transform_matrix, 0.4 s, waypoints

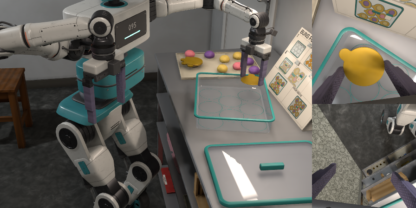R 324 -391 271, 0 0 -100, 0 100 0, 128. L 500 382 91, -1 0 -100, 92 -39 -1, 93. Base. Camera 1018 -1239 901, -46 74 -49, 85 53 0
right matrix: -1.000 0.001 0.000 0.324 0.001 1.000 0.000 -0.391 0.000 0.000 -1.000 0.271; gripper: 0.128
left matrix: 0.394 0.919 -0.005 0.500 0.919 -0.394 0.001 0.382 -0.001 -0.005 -1.000 0.091; gripper: 0.093
base: 0.000 0.000 0.000

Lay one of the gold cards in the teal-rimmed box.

left matrix: 0.377 0.926 -0.002 0.499 0.926 -0.377 0.001 0.382 0.000 -0.002 -1.000 0.069; gripper: 0.090
